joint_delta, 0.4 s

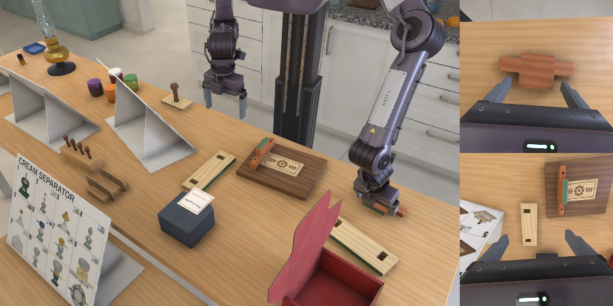R joints -3 2 -31 113 0 -110 31, 372 -46 1039, 0 0 -100, 0 100 0, 110. L joints 60 41 -123 54 -59 11 95, 326 440 829, -41 10 -91, 25 97 -1, 96. Torso joints 947. Base. Camera 1160 473 1666, -64 -41 -65, -51 86 -4

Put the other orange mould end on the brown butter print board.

L480491501480515502497500 B500500500
